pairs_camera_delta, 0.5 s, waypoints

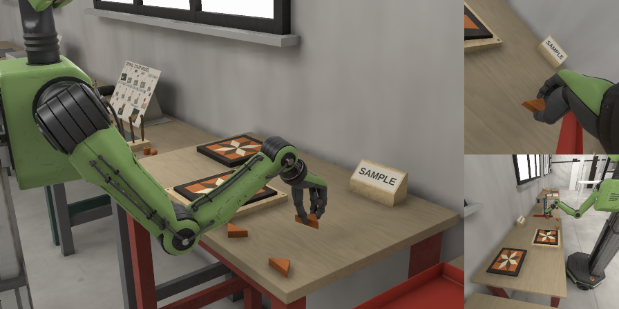R 195 154 1341, 13 96 27, 70 -28 65, 25, tips 15 27 124, 24 67 125, 6 67 125, -10 42 56. Base. Camera 683, -4 -94 -34

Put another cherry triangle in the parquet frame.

position x=+0 y=+0 z=+1 rotation rx=+0.1 ry=+0.1 rz=+0.0 grip=-15 thumb thumb_x=+1 thumb_y=+11 thumb_z=-3 index index_x=-1 index_y=-6 index_z=-1 middle middle_x=+0 middle_y=-5 middle_z=-1 ring ring_x=+0 ring_y=-1 ring_z=+0 | base forward=+0 left=+0 turn_left=-1.7
